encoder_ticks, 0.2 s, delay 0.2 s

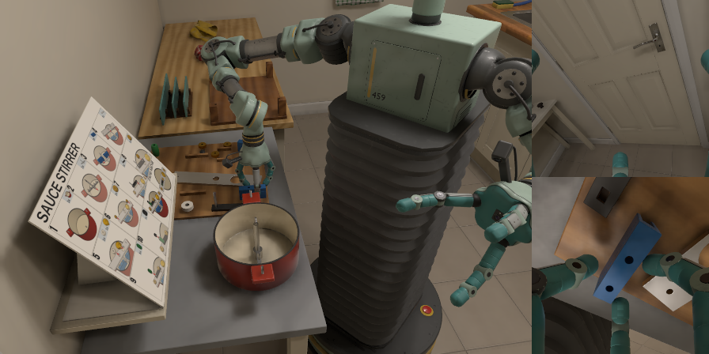R joints 56 70 -85 138 -147 92 -5, 298 -293 50, 4 5 -100, -67 -74 -6, 46, tips 0 -31 147, 27 15 147, -27 16 146. L joints 18 48 7 139 63 -67 136, 518 286 394, 94 -34 -7, -33 -94 7, 142, tips 0 82 147, 71 -41 147, -71 -41 147. Torso joints 406. Base. Camera 926 350 788, -57 -54 -62, -67 74 -3
2680,2847,1080,3619,373,3095,1992,46,0,-31,147,27,15,147,-27,16,146,2258,2597,2124,3627,2768,1281,3591,142,0,82,147,71,-41,147,-71,-41,147,406,0,0,2048

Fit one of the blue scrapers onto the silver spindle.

2680,2847,1080,3619,373,3095,1992,29,0,-22,147,18,10,147,-20,12,146,2258,2597,2124,3627,2768,1281,3591,142,0,82,147,71,-41,147,-71,-41,147,406,0,0,2048
